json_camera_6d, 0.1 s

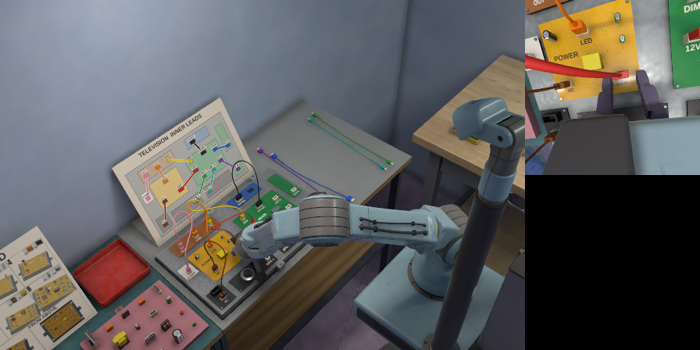R -76 220 1603, -37 28 89, 70 -54 46, 30. Base. Camera 1343, -7 -70 -71
{"arm": {"position": [-0.076, 0.220, 1.603], "rotation": [-0.612, -0.791, -0.006, 0.699, -0.544, 0.464], "gripper": 0.030}, "base": [0.000, 0.000, 0.000]}

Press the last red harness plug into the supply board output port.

{"arm": {"position": [-0.065, 0.212, 1.579], "rotation": [-0.629, -0.776, 0.050, 0.702, -0.540, 0.463], "gripper": 0.030}, "base": [0.000, 0.000, 0.000]}
